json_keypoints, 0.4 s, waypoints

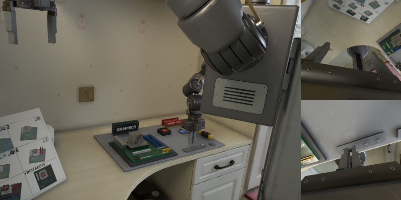R 265 -377 816, 0 0 -100, -64 -77 0, 8. L 555 309 1307, 0 0 -100, 0 -100 0, 110. Base. Camera 9 787 1351, 38 -88 -27, -91 -41 7
{"right": {"points": [265.2, -377.2, 935.7, 274.2, -366.5, 815.7, 256.5, -387.9, 815.7]}, "left": {"points": [554.7, 308.8, 1427.1, 554.7, 243.9, 1307.1, 554.7, 373.9, 1307.2]}, "base": [0.0, 0.0, 0.000]}

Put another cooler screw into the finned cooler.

{"right": {"points": [314.8, -346.9, 950.6, 314.1, -334.6, 830.6, 314.7, -359.8, 830.6]}, "left": {"points": [555.9, 309.8, 1426.3, 555.8, 244.7, 1306.4, 555.7, 374.7, 1306.3]}, "base": [0.0, 0.0, 0.001]}
